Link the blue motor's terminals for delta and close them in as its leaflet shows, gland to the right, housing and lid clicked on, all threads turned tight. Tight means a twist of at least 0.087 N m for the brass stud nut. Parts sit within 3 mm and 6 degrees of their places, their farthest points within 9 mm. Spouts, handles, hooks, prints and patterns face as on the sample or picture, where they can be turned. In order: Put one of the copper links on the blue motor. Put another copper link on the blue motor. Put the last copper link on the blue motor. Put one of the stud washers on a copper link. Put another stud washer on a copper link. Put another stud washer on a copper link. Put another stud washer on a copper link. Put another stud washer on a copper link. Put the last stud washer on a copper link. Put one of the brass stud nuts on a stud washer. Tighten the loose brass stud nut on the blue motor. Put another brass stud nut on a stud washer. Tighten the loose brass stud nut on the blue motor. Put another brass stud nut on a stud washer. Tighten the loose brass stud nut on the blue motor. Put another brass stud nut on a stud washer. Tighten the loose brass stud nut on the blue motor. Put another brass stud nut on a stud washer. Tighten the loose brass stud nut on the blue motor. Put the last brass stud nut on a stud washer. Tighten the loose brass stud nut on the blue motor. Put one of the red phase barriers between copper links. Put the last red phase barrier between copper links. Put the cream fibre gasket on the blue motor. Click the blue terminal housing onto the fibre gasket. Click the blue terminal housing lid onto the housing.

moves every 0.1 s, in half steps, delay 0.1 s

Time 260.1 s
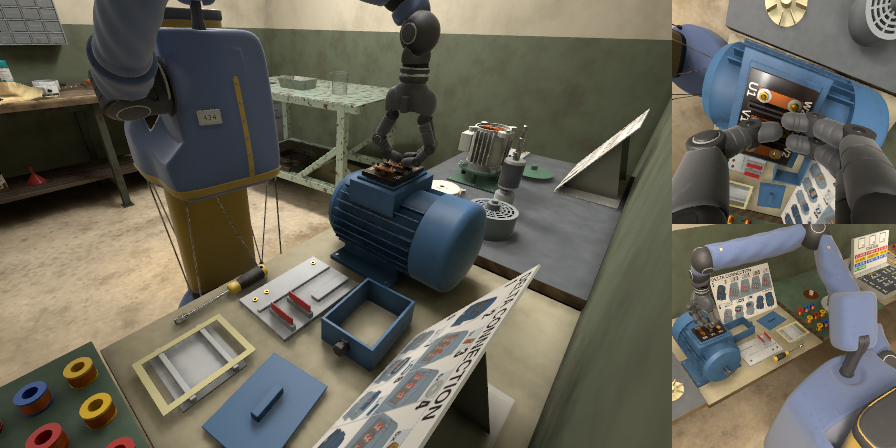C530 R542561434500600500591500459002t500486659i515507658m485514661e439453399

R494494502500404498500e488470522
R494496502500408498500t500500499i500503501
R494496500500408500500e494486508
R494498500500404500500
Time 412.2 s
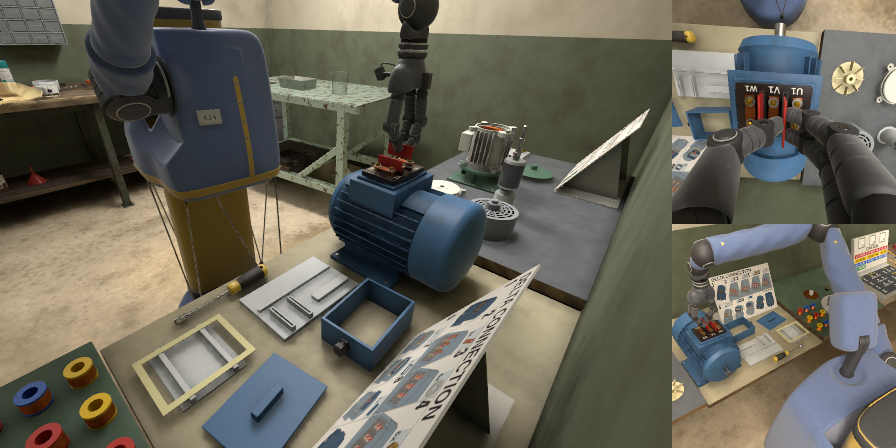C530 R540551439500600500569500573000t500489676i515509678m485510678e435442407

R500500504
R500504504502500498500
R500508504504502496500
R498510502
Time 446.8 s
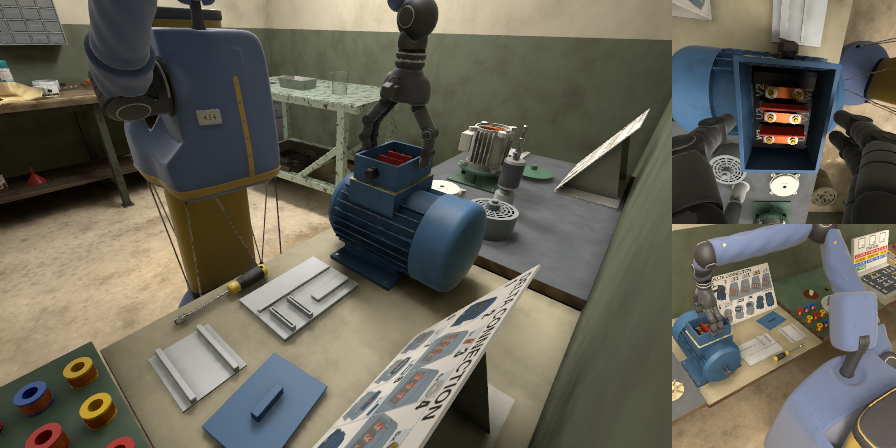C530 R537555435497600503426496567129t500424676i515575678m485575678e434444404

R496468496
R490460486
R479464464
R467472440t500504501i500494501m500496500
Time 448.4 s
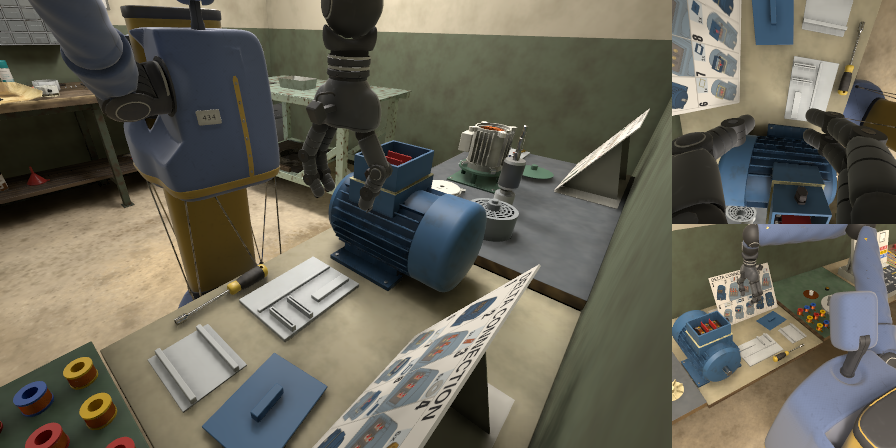C530 R502555372498600502421497561059t500452677i515534678m485535678e395443381

R451540413t500512500i500494500m500494500e466526467
R453546417498498500500t500512500i500494500m500495500e465546455
R455552419496496500500t500512500m500496500e465560445
R457556421t500504499i500495499m500496499e469556452
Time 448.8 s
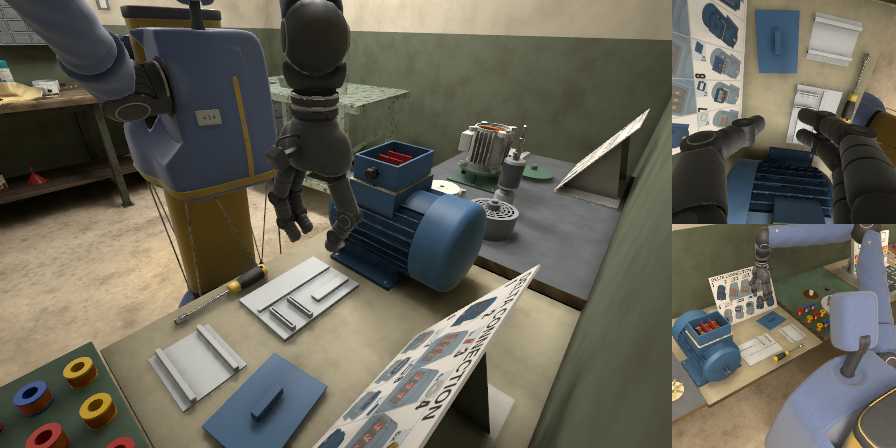C530 R493564355499600502420498560039t500465677i515527678m485527678e389449375

R457562425498498500500t500516495i500486496m500485496e473552458
R461566431498496498500t500502500i500499500m500499500e471566452
R463574437t500514496i500491497m500491497e475572450
R465582441498498500500t500497502i500507502m500506502
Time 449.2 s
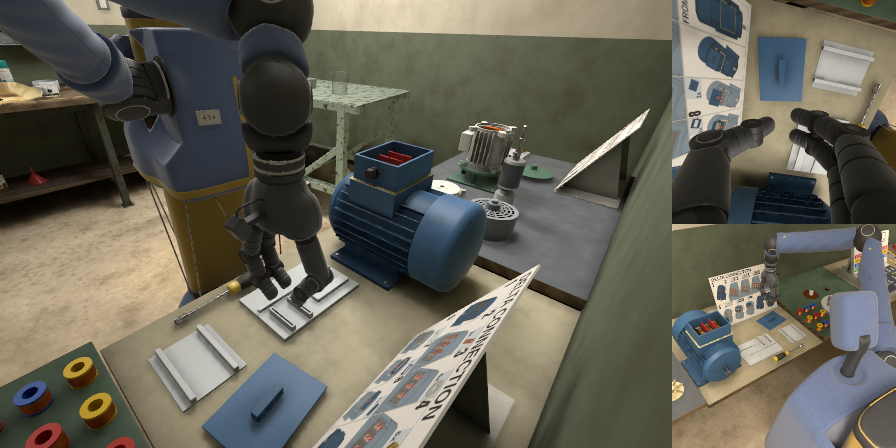C530 R484578338500600501418499557021t500476675i515519677m485519677e382461365

R471590448498496500500e485574460
R477590460e485584458
R482586472498498498500
R488576484
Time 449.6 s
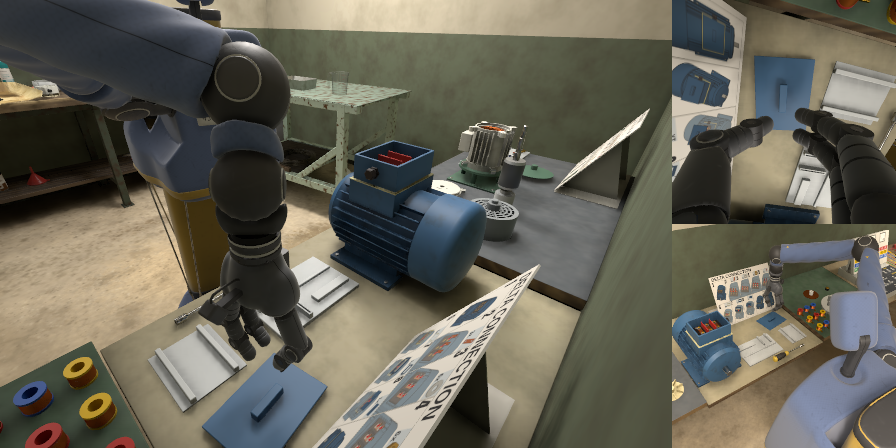C530 R478600327500600501417499556027t500474676i515524678m485524678e378479355

R494562496m500501500e500556478
R498546500498500500500e498558478
R500530500e500544484
R500518502
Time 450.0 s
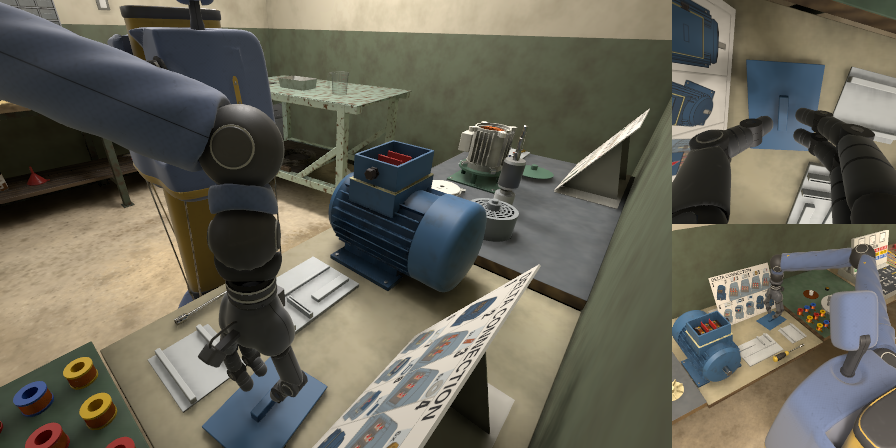C530 R477612325500600500417500555028t500474676i515524678m485524678e377489351

R500506504
R500500504
hold
hold
R500502502
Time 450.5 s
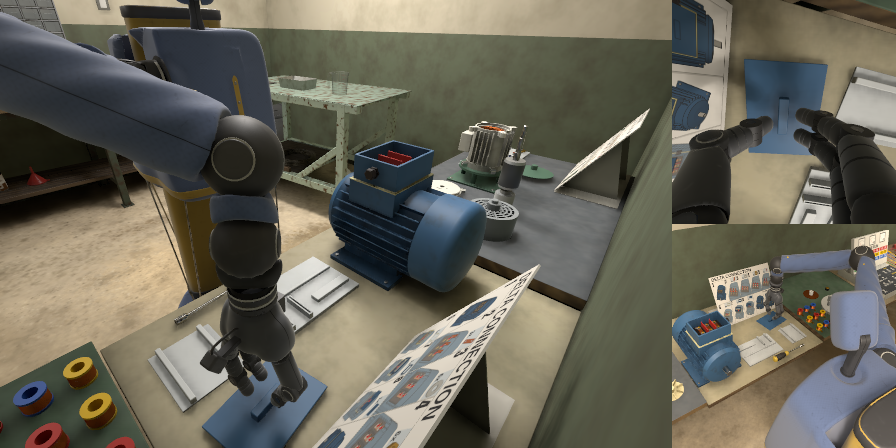C530 R477613325500600500417500555028t500474676i515524678m485524678e377490351

R502506500
R502514500
R500518502
R500518502
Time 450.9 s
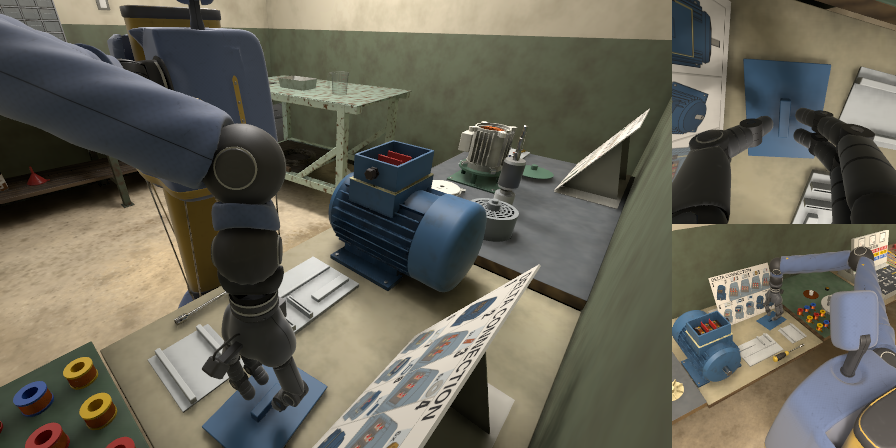C530 R477616325500600500417500555028t500474676i515524678m485524678e378492350

R500516502
R500512502
R500506502
hold
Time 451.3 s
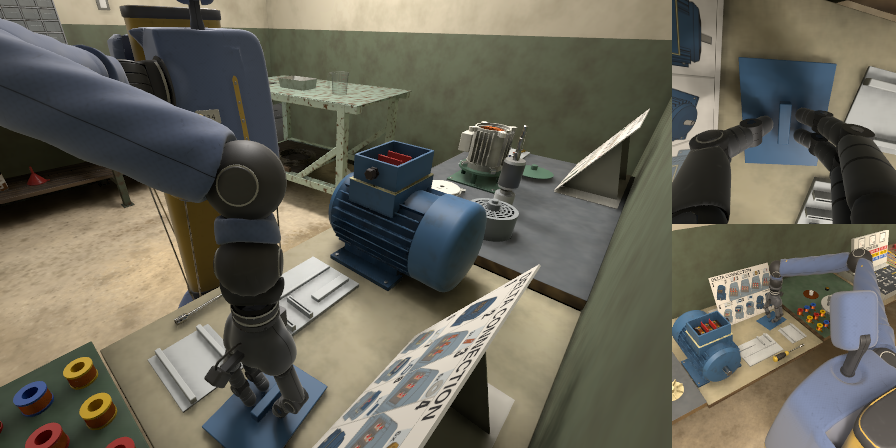C530 R477619325500600500417500555028t500474676i515524678m485524678e378494350

R500498504
Rt500504500i500495500m500495500
hold
Ri500495500
Rt500504501i500494500m500495500
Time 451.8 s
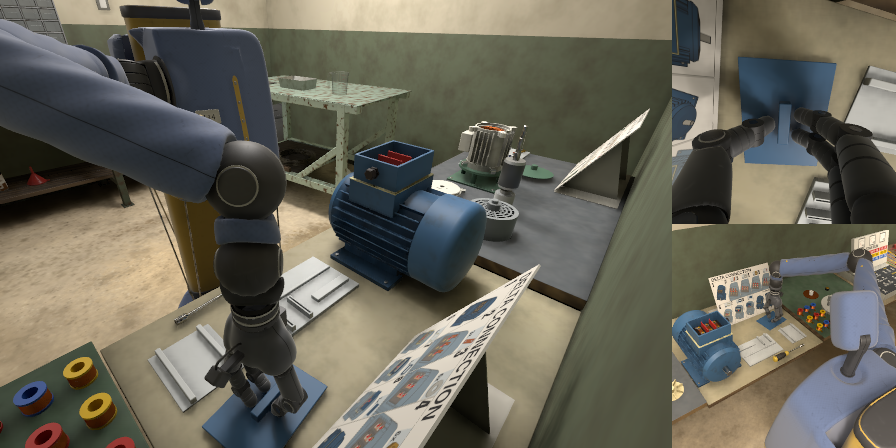C530 R477619325500600500417500555021t500478676i515521678m485520678e378494350

Rt500504501i500494500m500495500
Rt500504500m500495500
Rt500506500i500499500m500499500
Rt500506499i500499499m500500499
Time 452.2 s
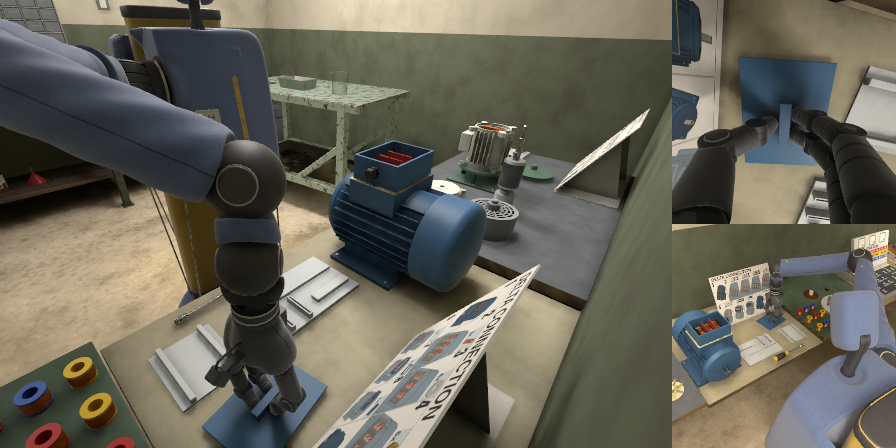C530 R477619325500600500417500555014t500481677i515518679m485517679e378494350

Rt500501499i500498499m500498499
Rt500510495i500489496m500489496
Rt500520490i500481492m500481493
Rt500527486i500476490m500476490
hold
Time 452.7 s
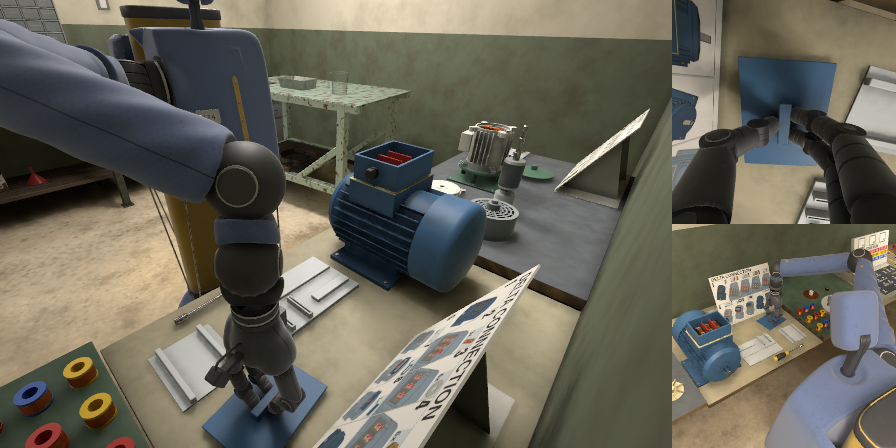C530 R477620325500600500417500555010t500483676i515516678m485516678e378494350

hold
R500490502
R500480502
R500464502
R502448504
R504428506
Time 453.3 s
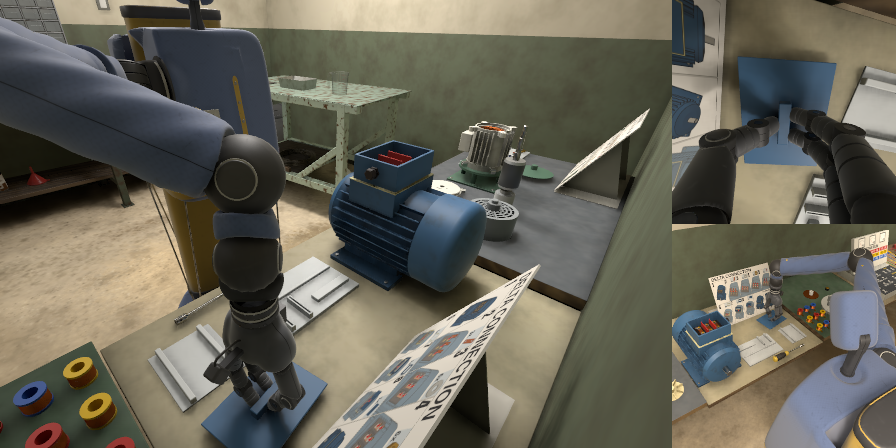C530 R477617325500600500417500555010t500483676i515515678m485515678e378492350

R506416508e500460514
R510404514500502500500e504452518
R516394520e510448522
R524390528500504500500
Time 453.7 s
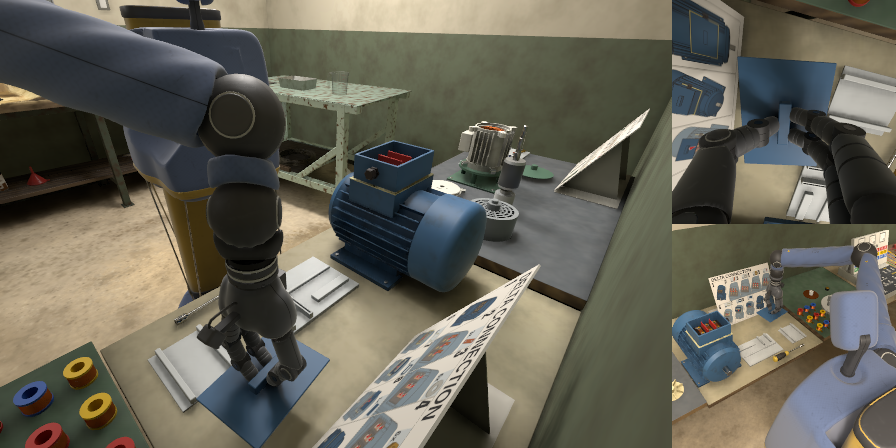C530 R479597327501600500417501556010t500483676i515515678m485515678e376480355

R528396534500504502500
R535400539500504502500e532440534
R539404545e539428543
R545408553500504500500e539438541
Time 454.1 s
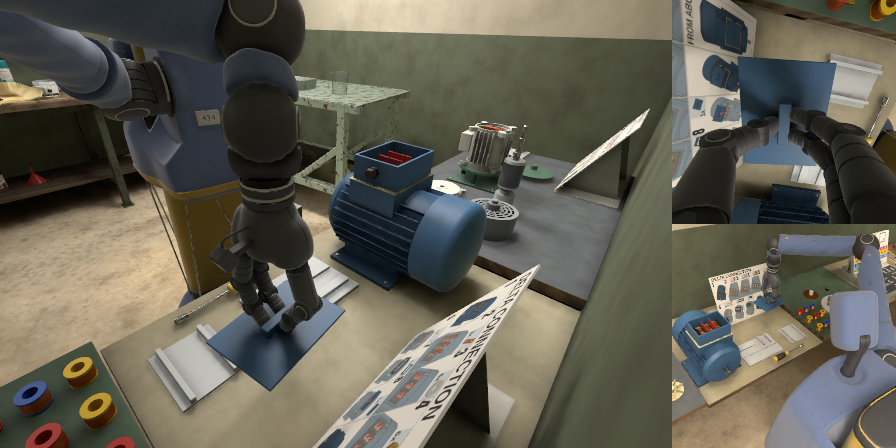C530 R484579333500600500419500558010t500483676i515515678m485515678e380471359

R547416557500504500500e545442543
R553422561500504500500e551438549
R555428565e551450545
R559434571500504500500e551468537
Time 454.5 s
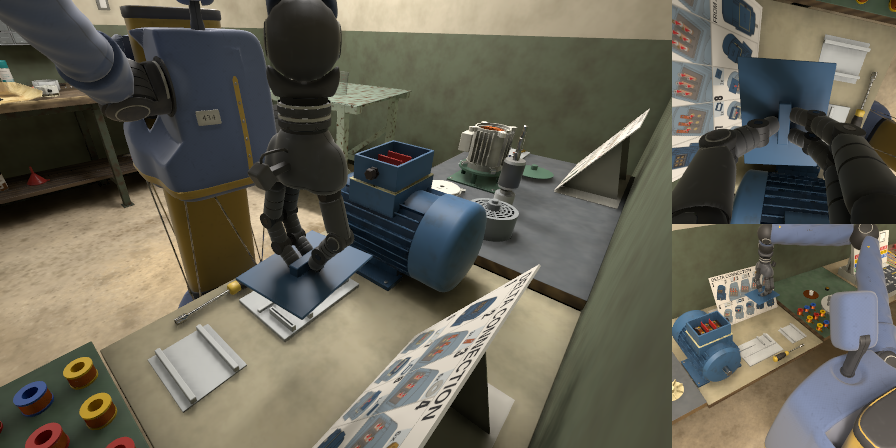C530 R494561345500600500420500560010t500483676i515515678m485515678e388456370

R561440575e555464545
R561446577500504500500e557456555
R563452581e557464551
R563458583500504500500e559480541
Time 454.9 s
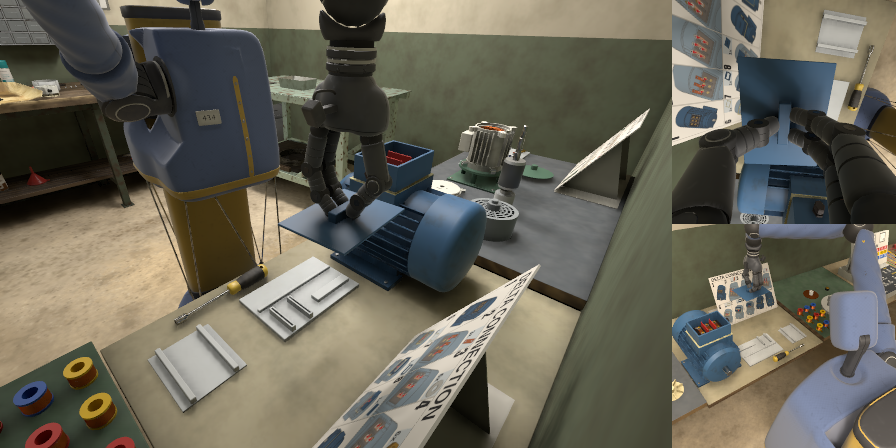C530 R507549360500600500422500562010t500483676i515515678m485515678e399446380

R563464583e559490537
R563470585500504500500e559492539
R563474587e559478555
R563478589500502500500e559478557
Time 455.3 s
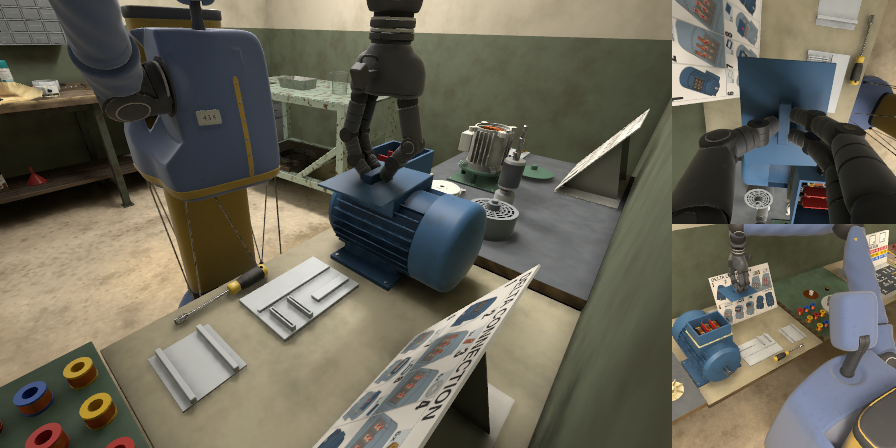C530 R521541378500600499424500564010t500483676i515515678m485515678e411442390

R563482593500504498500e559492547
R561490593e557504537
R555496591502504500500e557508535
R545502585
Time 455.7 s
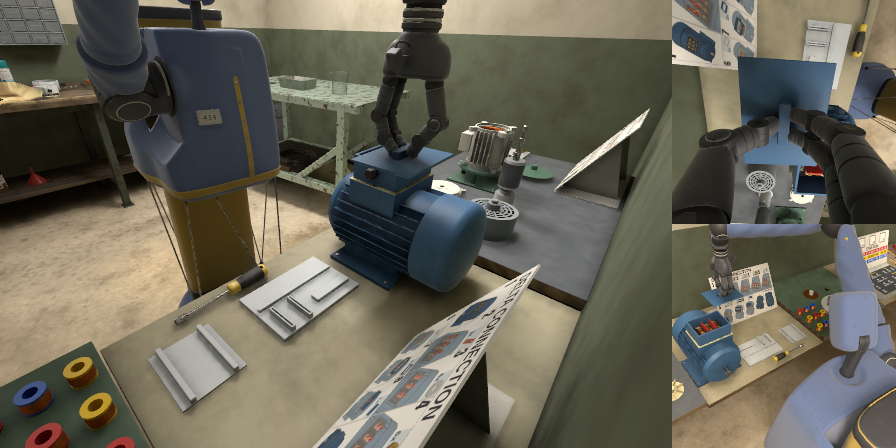C530 R535539397500600499425500566010t500483676i515515678m485515678e423438401

R533506578
R519510562500500498500
R507512548
R500512532
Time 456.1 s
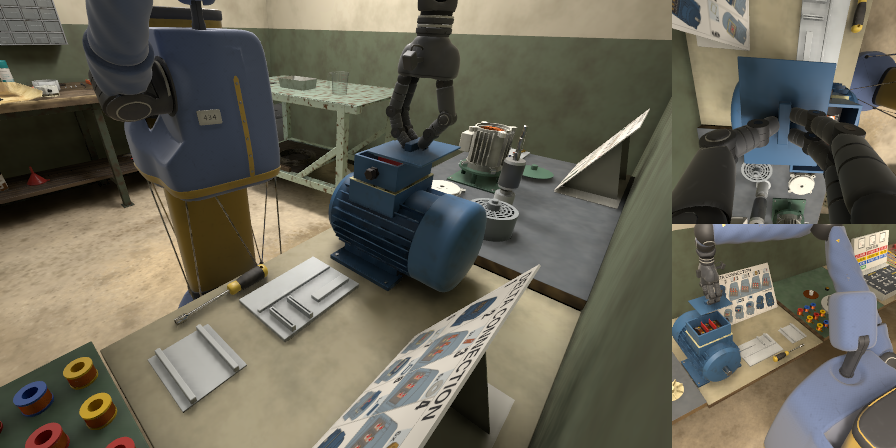C530 R543541414500600500426500567010t500483676i515515678m485515678e432440406

R498506520500500500500
R498500510
hold
R500496504
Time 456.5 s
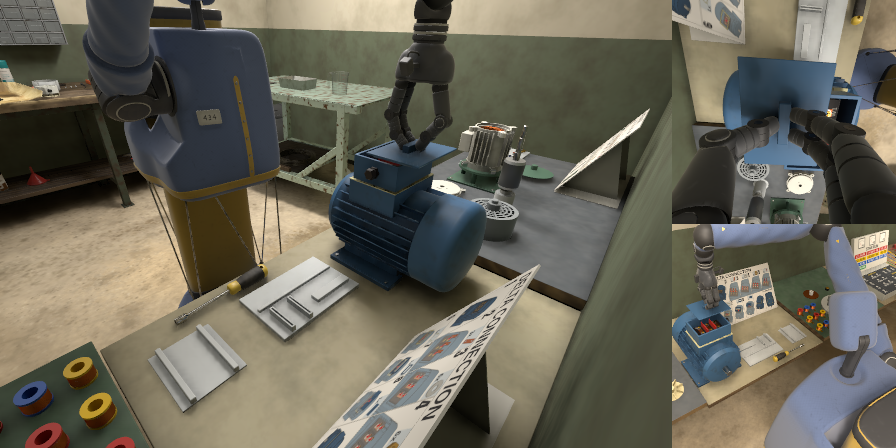C530 R543543417500600499426500567010t500483676i515515678m485515678e432441406

hold
R500498504
R498498514
R494498526
R489498544
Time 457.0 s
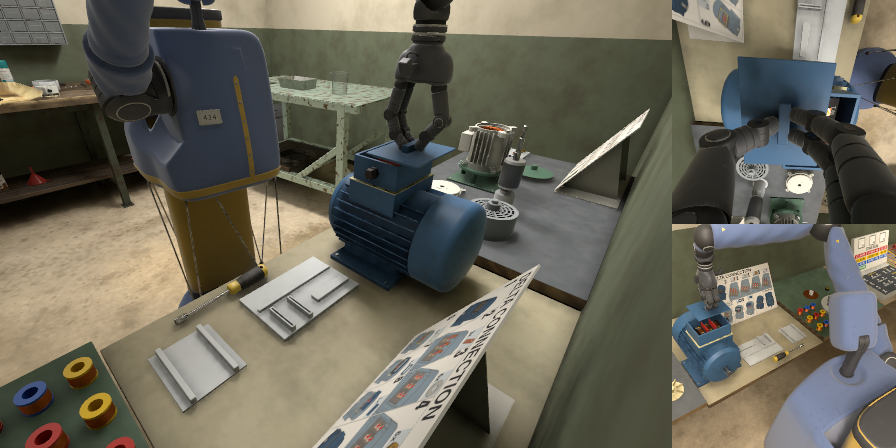C530 R542543419500600500426500567010t500483676i515515678m485515678e432441405

R485500556
R483504560
R485506554e502502502
R489506544e504502502
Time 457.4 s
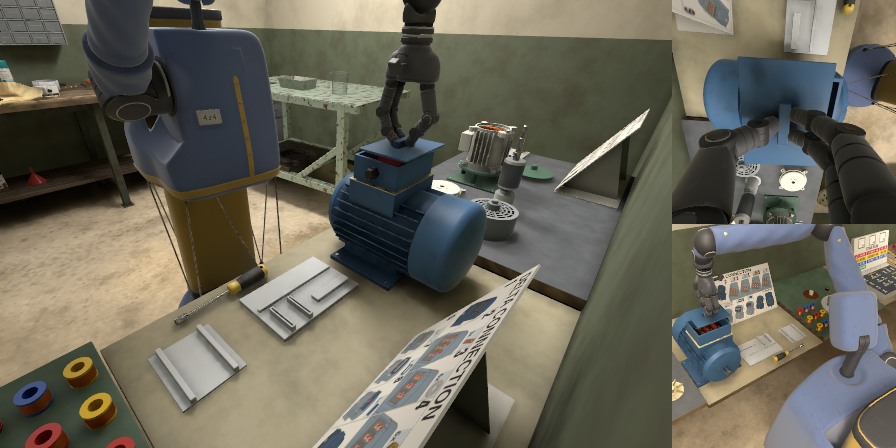C530 R539544430500600499426501567010t500483676i515515678m485515678e431440405

R491504534e506504500
R494506522e506506496
R496506512e506508496
R498506506e506508496
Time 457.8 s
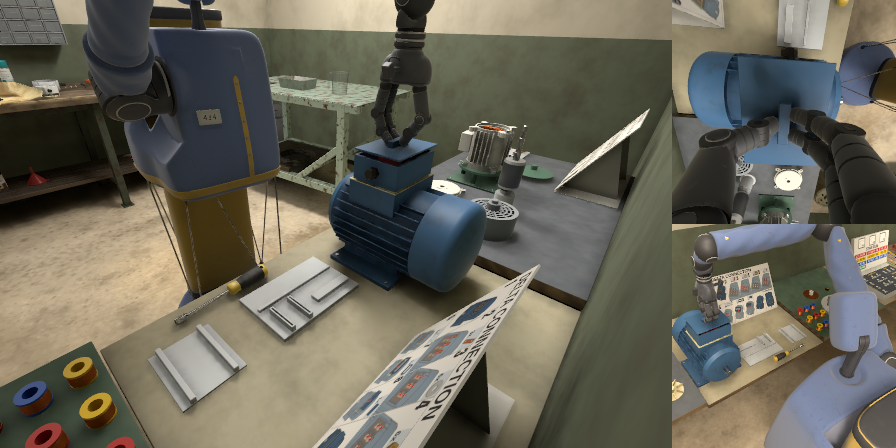C530 R537547435500600499426501567010t500483676i515515678m485515678e432441405

R500506504e506508496
R500504504e506508496
R500504504e506508496
R500504502e504506496
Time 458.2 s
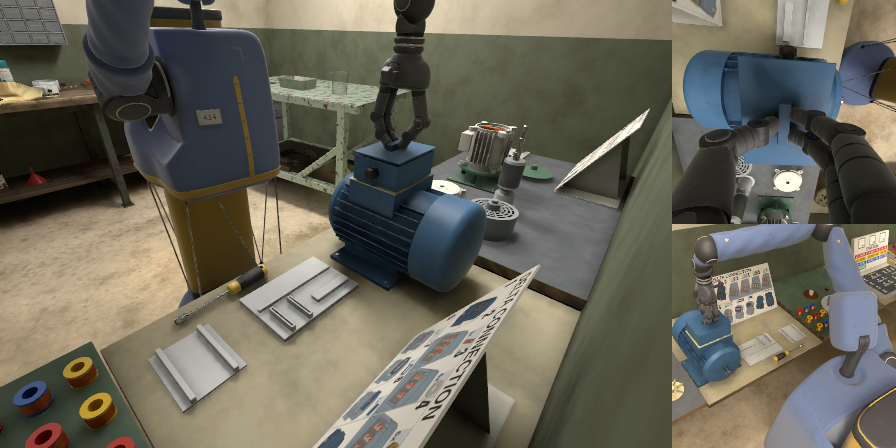C530 R537548436500600500426500567010t500483676i515515678m485515678e432441405

R500504502e504506498
R500506504
R500510504
R500516504
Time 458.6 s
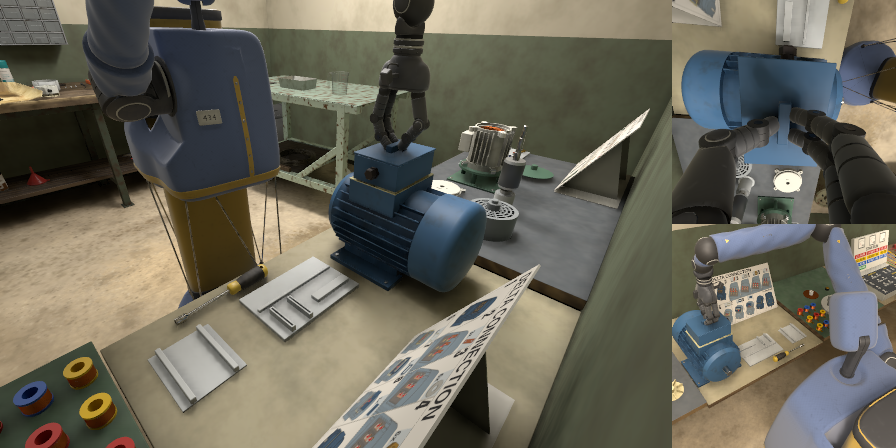C530 R537549436500600500426500567009t500483676i515515678m485515678e432442405

R500520502
R502526502
R502530502
R502530504
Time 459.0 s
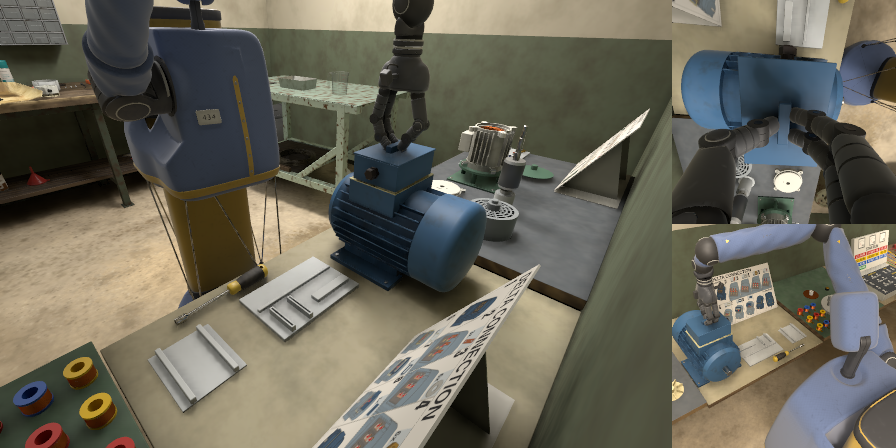C530 R537549436500600500426501568009t500483675i515515677m485515677e433442404

hold
hold
R502522502
R502514504
R502506504
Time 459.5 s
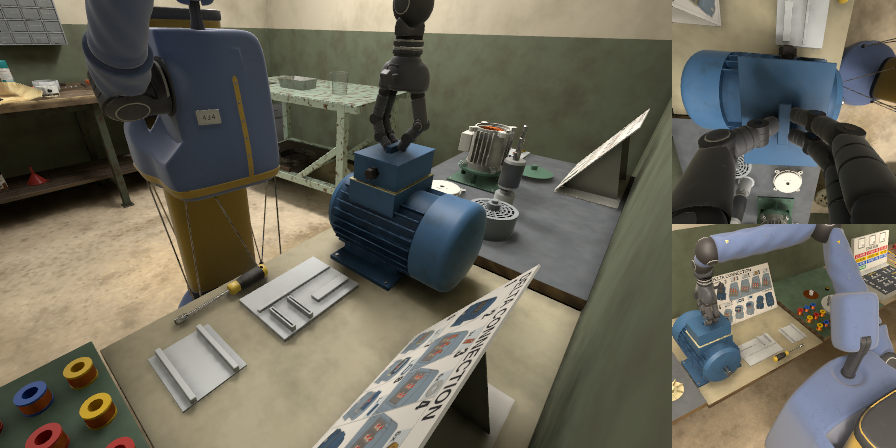C530 R537549436500600500426500567009t500483675i515515677m485515677e433443404

R502498504500500500500
R500496504
R500494504
hold
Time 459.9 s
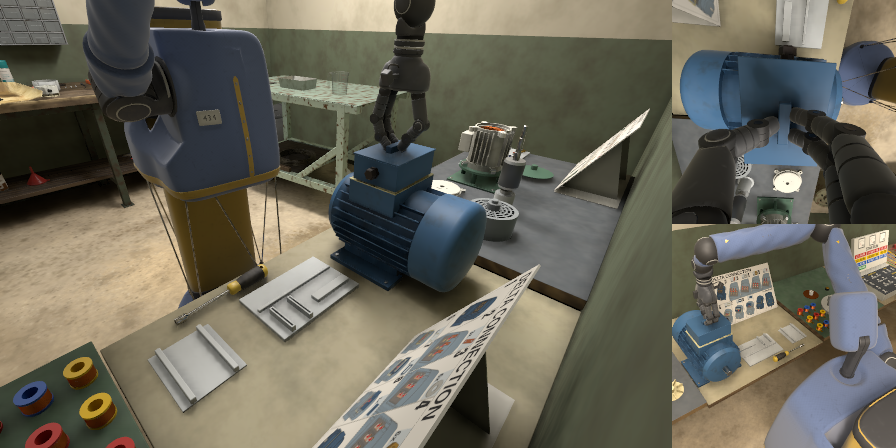C530 R537549436500600500426500567009t500483675i515515678m485515678e433442404

hold
R498496504500500500500
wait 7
Rt500519492i500485494m500485494
R500496504t500506498i500495499m500496499
R502494502t500499500i500501500m500501500
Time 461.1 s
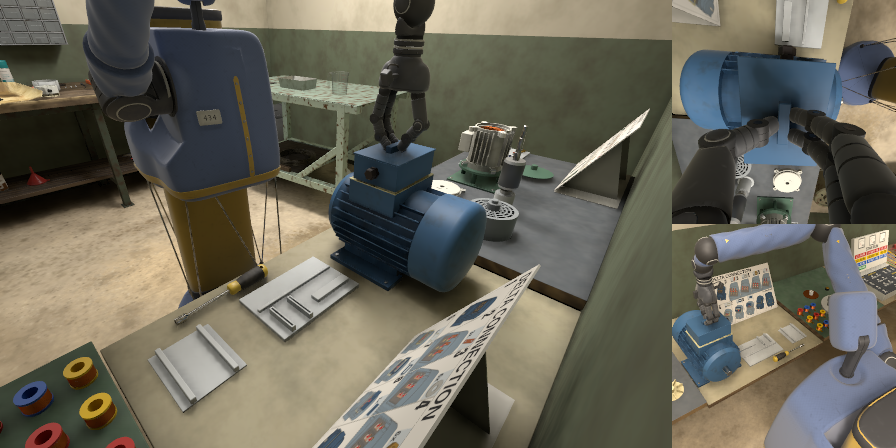C530 R537549436500600500426500567010t500483676i515515678m485515678e432442404

Rt500498500i500502500m500502500
Rt500497499i500503499m500503499
Rt500496499i500504499m500504499
Rt500495500i500506500m500506500
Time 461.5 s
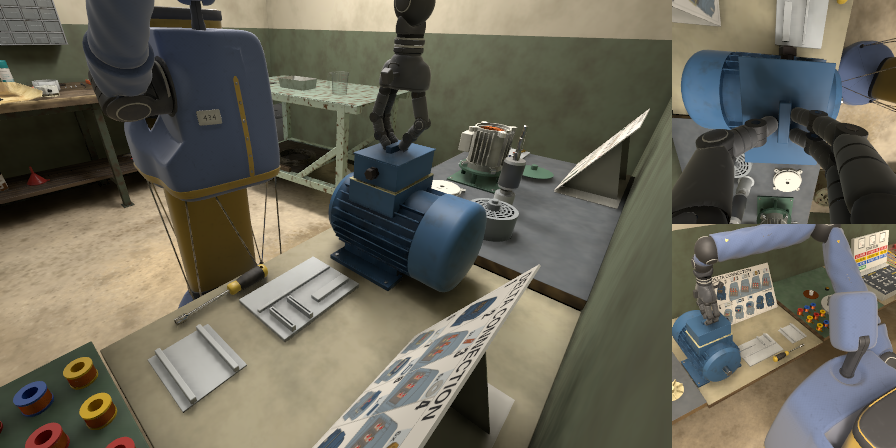C530 R537549436500600500426500567016t500480676i515518678m485518678e432442404

R500500504
Rt500498501i500503500
Ri500501500m500501500
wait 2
R500490502
